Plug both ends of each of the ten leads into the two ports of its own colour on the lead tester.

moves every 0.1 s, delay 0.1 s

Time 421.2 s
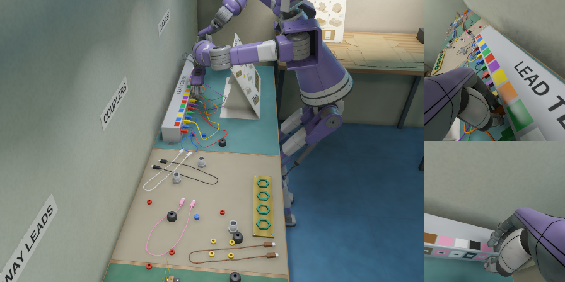C537 R489696717500600501414499550020t515529625i524565625m506564625r490540566e556626761 L478727645501600500511500599005t516466625i520442627m505449622r490460565e508659605

L487500501t509490497i503499500m500508495
L486499501t509488496i502503498m500505497
L486499501t507486496i500507498
Lt504485495
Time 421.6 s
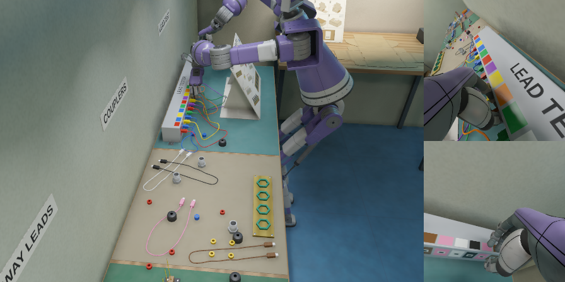C537 R490696717500600501414499550020t515529625i524565625m506564625r490540566e556626761 L477727645502600500511500599005t522463625i523440626m503447622r490460565e508659606

hold
hold
L489499499t492507499i501498498m505490503r500500501
L491499499t490510499i501496498m506485504
L495499498t489511499i501495498m506484504
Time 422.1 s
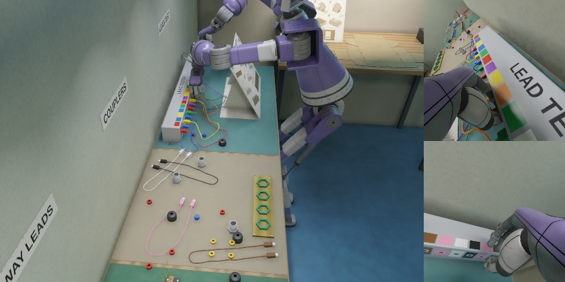C537 R490696717500600501414499550020t515529625i524565625m506564625r490540566e556626761 L477727646502600500511499599011t517467624i524437625m504444623r490460566e508659606

L498498496t497506500m506485504
L502491496t501500501m505485504
L505483497t503499501i500501501e497484493
L510477499m500498500e496476495
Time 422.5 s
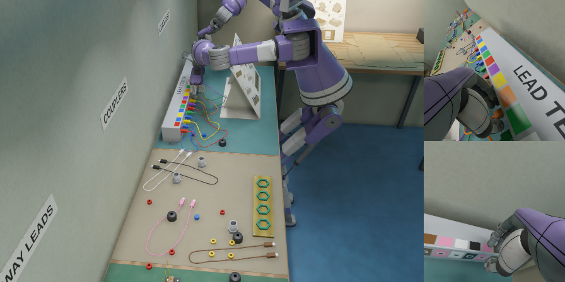C537 R489696717500600501414499550020t515529625i524565625m506564625r490540566e556626761 L478724645500600501511499599025t514472625i524434625m510428627r490460566e507657604

L508474499m497506499e496472498
L506480499m496507499e498479498
L503487499m497506499e499485499
L502494500e500493499
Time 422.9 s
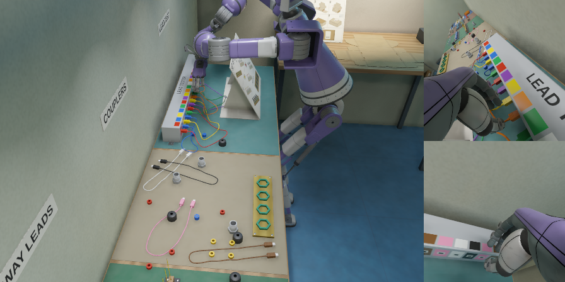C537 R489696717500600501414499550020t515529625i524565625m506564625r490540566e556626761 L481716644500600500511500599021t515471625i524435625m506434626r490460566e506648602

Le500497500
hold
L500501500
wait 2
R499494501500497500500t500498500i500501500m500502500 L498499493500504500500t500501500i500499500m500499500e499492494
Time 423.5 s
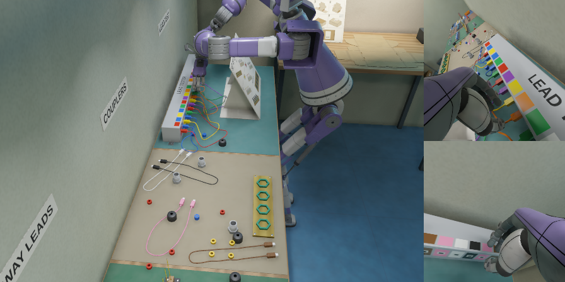C537 R489696717500600501414499550020t515529625i524565625m506564625r490540566e556626761 L481715644500600500511500599020t515471625i524436625m506435625r490460566e506647603

R497487502500493500500 L495497483500511500500e499487483
R494476503500487500500m500501500 L492495469499520500500e501484465
R491468504500483500500 L488493457499527500500e505481450
R493472503500485500500e514504508 L487493451500531500500
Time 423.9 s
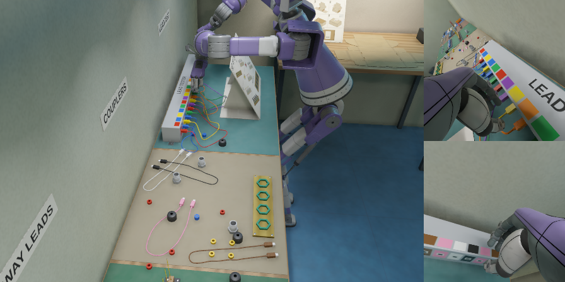C537 R487689718500600501408499539023t515528625i524566625m506566625r490540566e561624763 L479714636500600500530500595022t515472625i524435625m506435625r490460566e507641590

R495480503500490500500e509507506 L486492449500532501500
R498492502500495500500e505506504 L487493449500533501500
Re501499500 L487491450500533501500
L487492450499533500500
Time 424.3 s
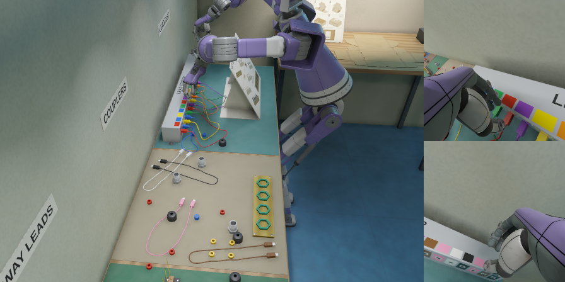C537 R485683719500600501404499527023t515527625i524566625m506566625r490540566e564626765 L473711615499600500570501572022t515472625i524435625m506435626r490460566e515634564

R500500500500500500500 L487493450499532500500
L486493449500532501500e546499444
L486492450500532501500e550504448
L487492451500532500500
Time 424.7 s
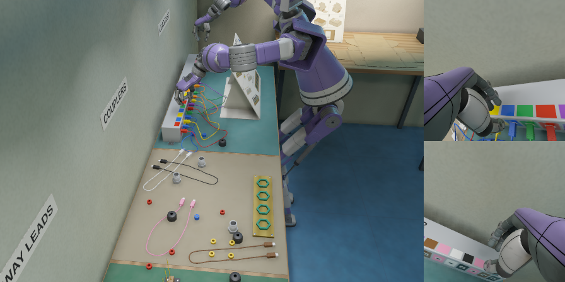C537 R485682719499600501404499526023t515527625i524566625m506566625r490540566e564626765 L467708594499600500594501533022t515472625i524435625m506434626r490460566e533634541

L488494453500531500500
L489494462500524501500e532510479
L493496476500516501500
L496497488500508501500
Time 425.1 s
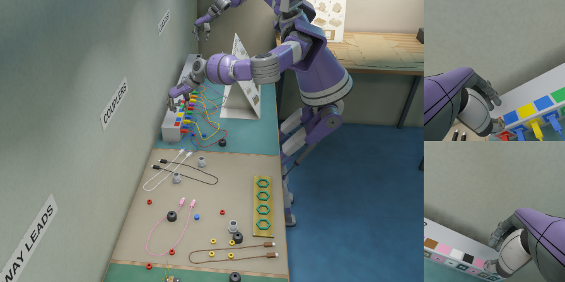C537 R485683719499600501404499526023t515527625i524566625m506566625r490540566e564627765 L463705577498600501600502496022t515472625i524435625m506434626r490460566e546638531

L498498496500503501500
hold
hold
hold
hold
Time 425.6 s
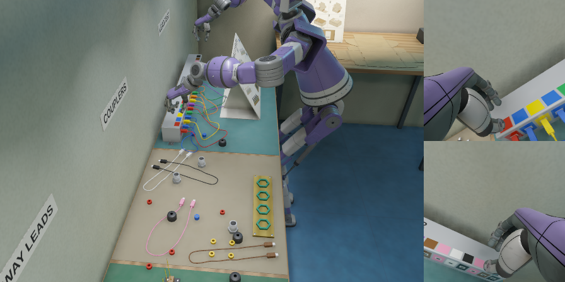C537 R485683719500600501404499527023t515527625i524566625m506566625r490540566e564627765 L462705575498600501600503491022t515472625i524435625m506434626r490460566e547638531

L501501501
L501501502
L501501501
hold
hold
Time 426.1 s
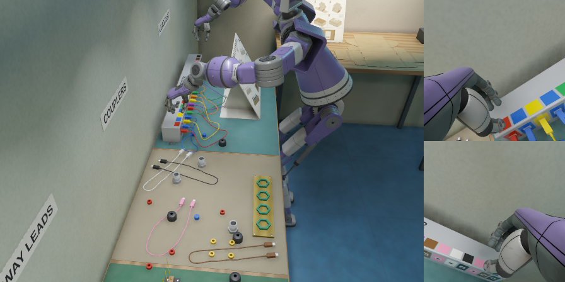C537 R485683719500600501404499527023t515527625i524566625m506566625r490540566e564627765 L462705576498600501600502491022t515472625i524435625m506434626r490460566e547638531

B500502503
B499507511
B497514524
B495522537
B494528546
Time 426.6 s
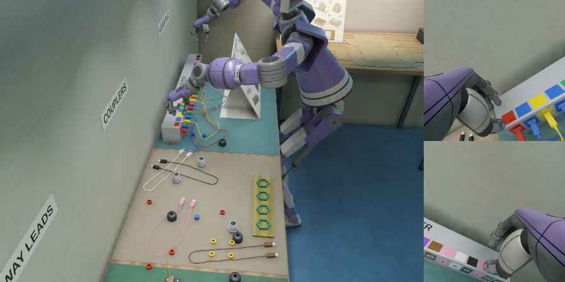C537 R482683710500600501403499522023t515527625i524566625m506566625r490540566e557627757 L466705566498600500600502495022t515472625i524435625m506434626r490460566e554638522

B494532553
B493534558
B493534558
B493533556
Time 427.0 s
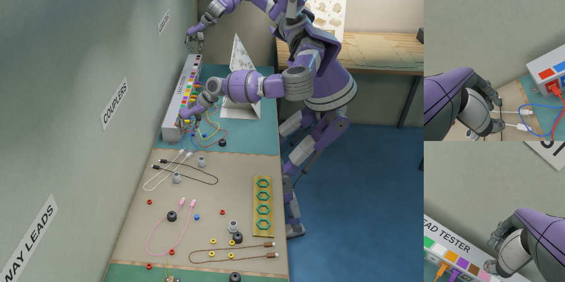C537 R476683677499600501400499507023t515527625i524566625m506566625r490540566e542626734 L481705532498600500599502511022t515472625i524435625m506434626r490460566e576638502

B494529549
B495523539
B496517529
B498509516
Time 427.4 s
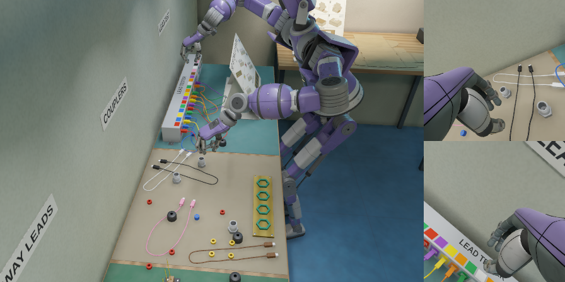C537 R474682647499600501400499494023t515527625i524566625m506566625r490540566e533626715 L499705504497600500597503524022t515472625i524435625m506434626r490460566e595638489

hold
hold
hold
hold
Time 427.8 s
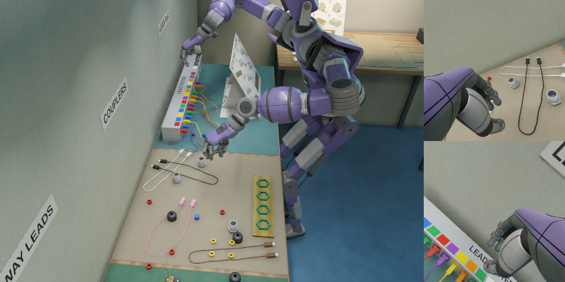C537 R474683644499600501400499492023t515527625i524566625m506566625r490540566e532626714 L501705502497600500597502525022t515472625i524435625m506434626r490460566e596638488

hold
hold
Lt500504501i499494502m500503497
Lt500516502i497481503m499515486
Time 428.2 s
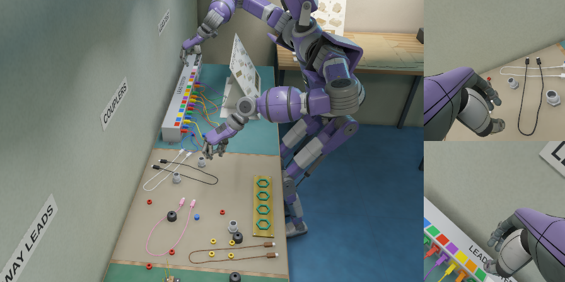C537 R474683644499600501400499492023t515527625i524566625m506566625r490540566e532627714 L501705502497600500597502525022t515472625i524434625m506435625r490460566e596638488

Lt500530501i495469501m499521469
Lt501534498i493468497m500518456
Lt501526496i494478495m501508468
Lm501500481
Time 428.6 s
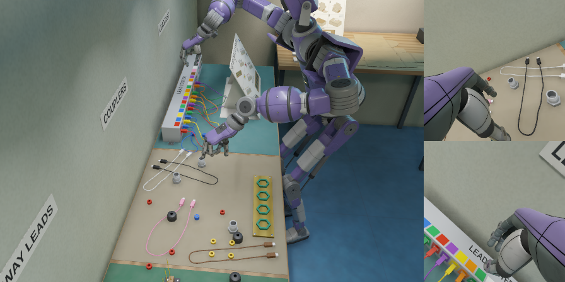C537 R474683644499600501400499492023t515527625i524566625m506566625r490540566e532627714 L501705502497600500597502525059t515504625i518401626m505457586r490460566e596638488

Lm501499493
Li499498499
hold
hold
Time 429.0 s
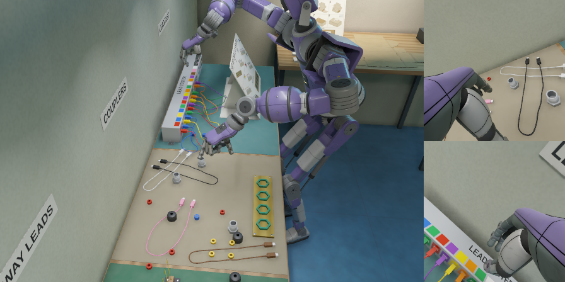C537 R474683644499600501400499492023t515527625i524566625m506566625r490540566e532627714 L501705502497600500597502525071t515512623i515396624m506456575r490460566e596638488

L500505500500505500500t500489502i500504501
L500511500500510500500t500484502i500510501
L501522500500519500500t500485499i500511500
L501529500500526500500t500489494e497511500
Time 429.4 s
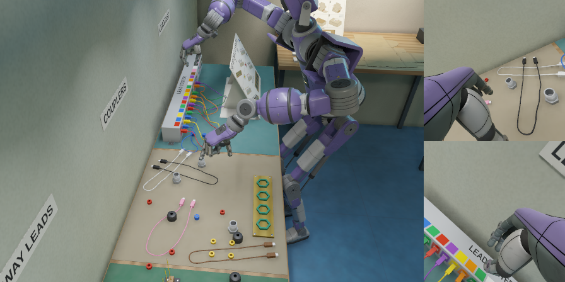C537 R474683644499600501400499492023t515527625i524566625m506566625r490540566e532627714 L501708502498600500599502516054t516501625i515405627m507457575r490460566e596639488

L501532499500529500500t500490487i500508491e492513501
L500533499500529500500t500489484i500511483e491519501
L500534499500527501500t501490487i501511483e489521502
L501537500500522500500t501488493i501509490e487522503
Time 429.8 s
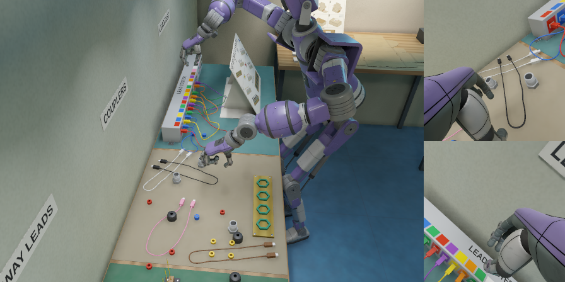C537 R474683644499600501400499492023t515527625i524566625m506566625r490540566e532627714 L502721501499600501597502476033t516486611i515420614m507457575r490460566e593647488

L500528500500514501500t501490498i502510497e488514504
L501521501t501489500i501511500e493510503
L500509500i501511500
L501505500500501500500i500505500
